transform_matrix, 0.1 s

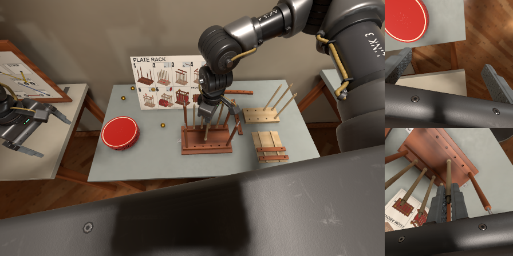R 421 -135 1061, 0 -1 -100, -78 62 0, 9. L 402 380 1133, 0 0 -100, -87 50 0, 110. Base. Head -11 61. Camera 115 -12 1572, 47 -9 -88, -18 -98 0
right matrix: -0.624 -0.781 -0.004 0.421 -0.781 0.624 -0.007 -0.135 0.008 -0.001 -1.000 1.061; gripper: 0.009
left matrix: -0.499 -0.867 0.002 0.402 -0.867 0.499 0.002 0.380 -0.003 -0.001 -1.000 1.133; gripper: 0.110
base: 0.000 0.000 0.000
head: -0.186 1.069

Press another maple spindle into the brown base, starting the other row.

right matrix: -0.623 -0.782 -0.003 0.410 -0.782 0.623 -0.005 -0.090 0.006 -0.001 -1.000 1.056; gripper: 0.000
left matrix: -0.499 -0.867 0.003 0.402 -0.867 0.499 0.001 0.380 -0.002 -0.002 -1.000 1.133
